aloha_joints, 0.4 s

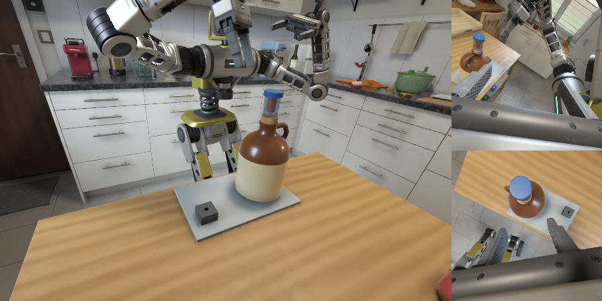R joints 113 58 -71 109 -74 102 28, 407 -225 362, 32 17 -93, 48 -88 0, 65. L joints 63 29 0 130 -67 88 25, 273 86 447, 5 -96 -27, -96 -11 24, 110. Torso joints 353. Camera 803 -584 397, -69 56 -47, 60 80 6
[1.108, 0.513, 0.003, 2.267, -1.162, 1.533, 0.428, 1.00, 1.979, 1.012, -1.248, 1.903, -1.290, 1.784, 0.487, 0.59, 0.353]

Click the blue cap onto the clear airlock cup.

done
